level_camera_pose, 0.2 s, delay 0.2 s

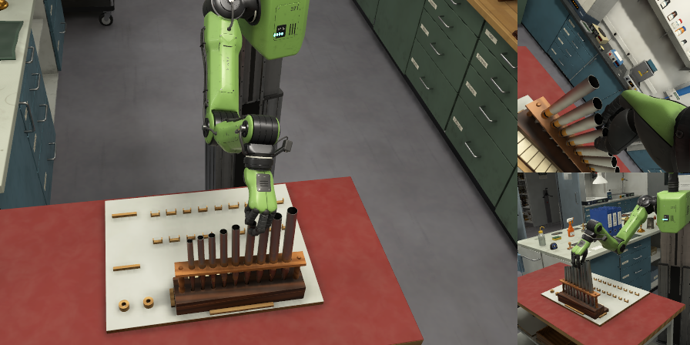R 51 993 879, -26 96 -9, 31 0 -95, 13, tips 15 29 125, 25 57 126, 7 59 125, -10 40 60. Base. Camera 2167, 4 68 73, 100 -6 0
R513748470474596491531500405013t500500500i500500500m500500500r500500500 B500500500

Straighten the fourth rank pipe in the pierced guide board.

R513748469474596491531500405000t500509498i499496499m500496499r500501500
